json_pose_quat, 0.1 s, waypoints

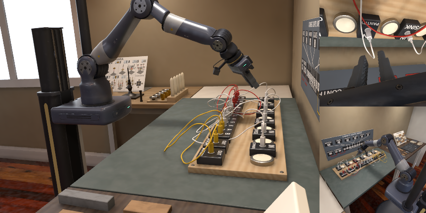R 761 36 977, 52 28 -81, -47 88 0, 21. Base. Camera 815 -1194 1187, -34 91 -22, 94 33 -7
{"arm": {"position": [0.761, 0.036, 0.977], "rotation": [0.300, -0.232, 0.922, 0.076], "gripper": 0.021}, "base": [0.000, 0.000, 0.000]}

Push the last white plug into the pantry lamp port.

{"arm": {"position": [0.716, 0.033, 1.010], "rotation": [0.294, -0.233, 0.924, 0.077]}, "base": [0.001, 0.001, 0.001]}
